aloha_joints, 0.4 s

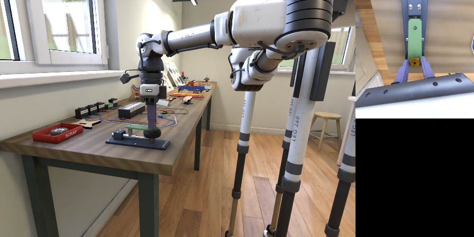R joints -78 109 85 127 72 83 -35, 605 78 75, -1 1 -100, -24 -97 0, 31. Torso joints 513. Base. Camera 673 672 252, -23 -94 -26, -97 24 2
[-1.358, 1.901, 1.479, 2.216, 1.250, 1.454, -0.610, 0.28, 0.513, 0.000, 0.000, 0.000]

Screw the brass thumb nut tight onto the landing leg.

[-1.357, 1.892, 1.476, 2.216, 1.255, 1.461, -1.514, 0.28, 0.513, 0.000, 0.000, 0.000]
